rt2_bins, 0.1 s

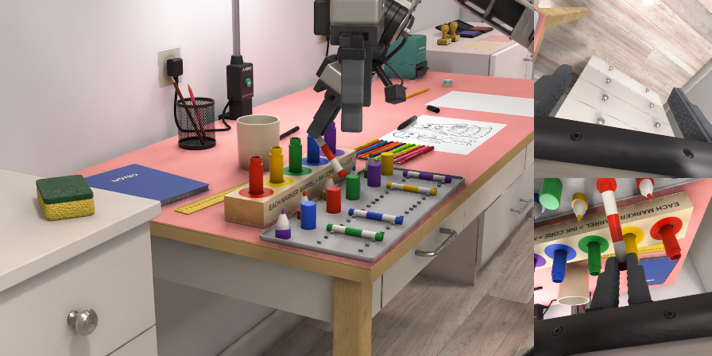R 472 -96 892, 49 -17 -86, 33 94 0, 10. L 376 322 1022, 0 0 -100, 0 100 0, 110. Base. Camera 306 1178 1212, 18 -94 -30, -98 -19 -1

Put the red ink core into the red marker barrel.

0 135 133 134 124 115 128 237 128 128 128 128 128 128 0 128 128 128
